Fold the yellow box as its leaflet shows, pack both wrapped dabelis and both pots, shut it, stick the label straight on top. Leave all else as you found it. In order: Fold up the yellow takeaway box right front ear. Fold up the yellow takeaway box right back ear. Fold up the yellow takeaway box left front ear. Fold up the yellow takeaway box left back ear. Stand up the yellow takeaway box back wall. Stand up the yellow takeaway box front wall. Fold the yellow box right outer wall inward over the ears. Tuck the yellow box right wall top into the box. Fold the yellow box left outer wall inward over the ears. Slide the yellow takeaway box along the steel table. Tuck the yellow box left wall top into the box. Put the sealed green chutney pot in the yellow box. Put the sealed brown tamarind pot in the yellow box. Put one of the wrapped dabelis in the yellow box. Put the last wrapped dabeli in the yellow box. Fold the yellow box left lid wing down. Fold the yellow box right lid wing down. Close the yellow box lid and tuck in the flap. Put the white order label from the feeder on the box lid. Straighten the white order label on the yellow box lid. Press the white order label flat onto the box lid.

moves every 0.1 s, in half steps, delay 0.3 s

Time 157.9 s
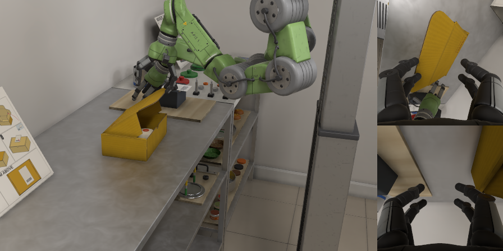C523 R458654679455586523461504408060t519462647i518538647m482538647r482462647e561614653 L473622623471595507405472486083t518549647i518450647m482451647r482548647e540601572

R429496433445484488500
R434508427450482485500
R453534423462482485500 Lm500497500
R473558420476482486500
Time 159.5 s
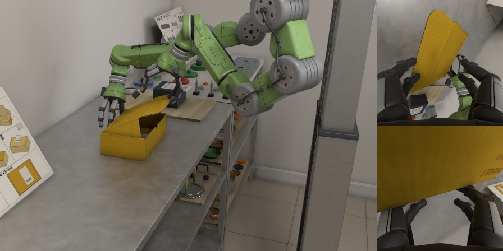C523 R434668640488586451481450416060t519461647i518537647m482538647r482462647e515592660 L477630622455589511411457485089t518549647i518444646m482449647r482548647e549612565

Rt500502500 L476524512496510501500i500526503
Ri500502500 L475524514492512497500i500527502
L476520512489514492500i500524501
Rt500502499 L476520510488514490500i500516499
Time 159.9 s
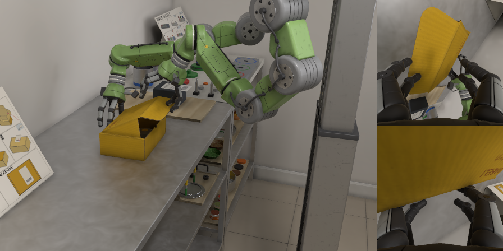C523 R434668640488586451481450416060t518461647i518537646m482538647r482462647e514592660 L475636623451586512413452487094t518549647i518438645m482451646r482549647e551616563

L478518510488514486500
L478520510489514484500i500507500
L476522510490512478500i500505500
L478524510491510472500i500505500
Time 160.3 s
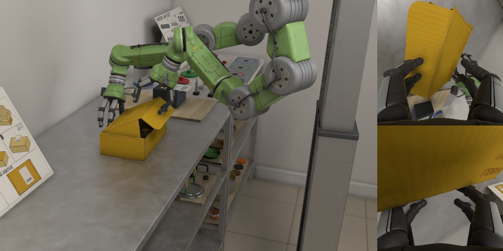C523 R434668640488586451480450416060t518462647i518538646m482538647r482462647e515592660 L471640625458590510409458499074t518549647i518459647m482451647r482548647e546615568

Rt500500501 L478522508491508470500i500504500
L481520507491508470500i500502500
Rt500499501i500502501 L489512504495506481500i500500501
Li500500501
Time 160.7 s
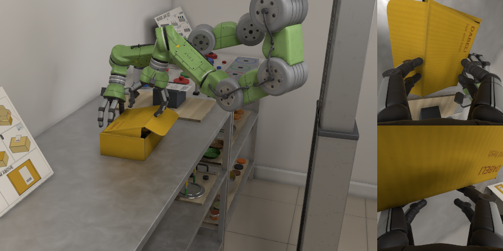C523 R434668640488586451480450416058t518463646i518538646m482538647r482462647e515592660 L467645627475597506404474510075t518549647i518458647m482451647r482548647e536610575

Li500501500
Li500500499
Li500499500
Li500499500
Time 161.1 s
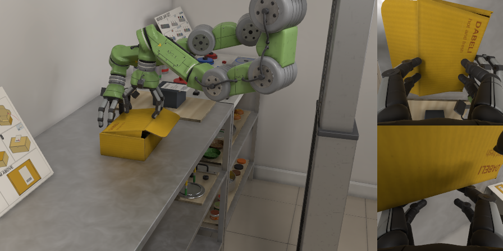C523 R434668640488586451480450416060t518462647i518539647m482538647r482462647e515592660 L464648628490599502402490515078t518549647i518455647m482451647r482549647e529605579

Rt500499499i500500499 Li500498500
L502500498
L505494493502490502500i500498500
L509482485504476503500i500497500
L513472482506466503500
